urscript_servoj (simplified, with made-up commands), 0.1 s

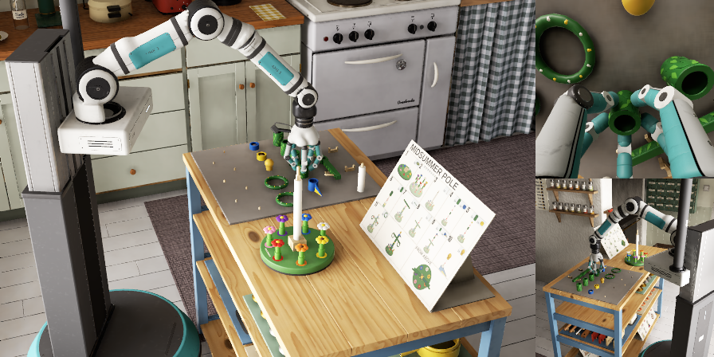R joints -20 58 79 0 43 -5, 649 212 849, -1 0 -100, 91 41 -1, 36, tips 0 -25 147, 24 -8 147, 16 21 147, -16 21 147, -24 -8 147. Torso joints 752. Base. Camera 740 -1981 2073, -8 86 -50, 100 9 -1
servoj([-0.3438, 1.0169, 1.3740, 0.0040, 0.7565, -0.0818])
rq_move(197)
set_thumb([0.000, -0.025, 0.147])
set_index([0.024, -0.008, 0.147])
set_middle([0.016, 0.021, 0.147])
set_ring([-0.016, 0.021, 0.147])
set_little([-0.024, -0.008, 0.147])
set_torso([0.752])
set_base([0.000, 0.000, 0.0000])

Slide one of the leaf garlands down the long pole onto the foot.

servoj([-0.3437, 1.0222, 1.3739, 0.0033, 0.7481, -0.0819])
rq_move(227)
set_thumb([0.000, -0.019, 0.145])
set_index([0.014, -0.005, 0.143])
set_middle([0.010, 0.013, 0.143])
set_ring([-0.010, 0.013, 0.143])
set_little([-0.016, -0.005, 0.143])
